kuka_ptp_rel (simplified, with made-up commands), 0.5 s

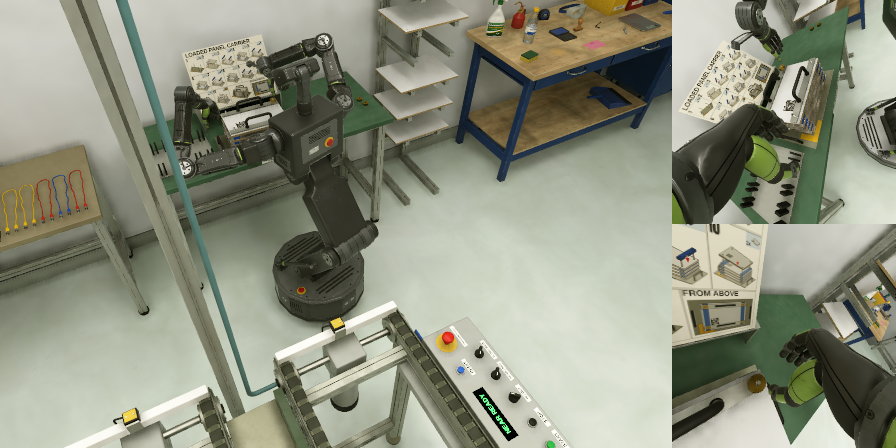R joints 123 26 -115 101 91 -102 134, 485 -178 1061, 0 1 -100, 36 -93 -1, 47, tips 15 16 124, 21 77 125, 4 77 125, -13 77 122, -27 80 109. L joints 72 69 -25 115 117 -99 -12, 341 277 1164, 0 0 -100, -43 90 0, 50, tips 15 -15 124, 21 -79 125, 4 -79 125, -13 -80 121, -28 -81 110. Torso joints 408. Base. Camera -1396 1066 2442, 52 -45 -73, -66 -75 -1

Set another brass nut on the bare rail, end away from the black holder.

R: PTP_REL {A1 7.28, A2 21.25, A3 -6.15, A4 12.77, A5 -9.06, A6 2.73, A7 -13.02}
R: GRIP(46.6)
L: PTP_REL {A1 0.05, A2 0.01, A3 0.04, A4 -0.28, A5 0.06, A6 -0.15, A7 -0.18}
L: GRIP(49.7)
SET_torso({t1 -1.0})
